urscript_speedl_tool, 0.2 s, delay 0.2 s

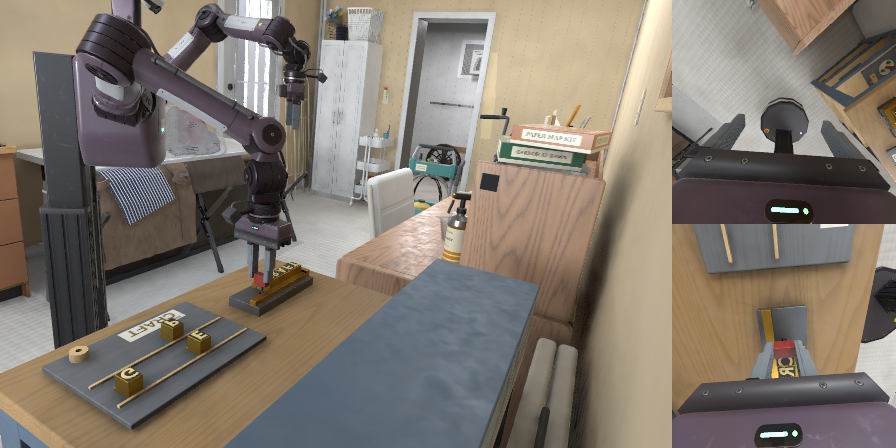R -124 390 871, -1 100 0, -87 -1 49, 29. L -126 126 1434, 0 100 0, 24 0 -97, 110. Base. Camera 456, 3 29 96, 100 -9 0

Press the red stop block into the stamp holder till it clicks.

speedl(in_tool([-0.001, 0.000, 0.012, 0.00, 0.00, 0.00]), a=5) # right
rq_move(213) # right
speedl(in_tool([-0.002, 0.001, -0.001, 0.00, 0.00, 0.00]), a=5) # left
rq_move(0) # left
set_base([0.000, 0.000, 0.00])
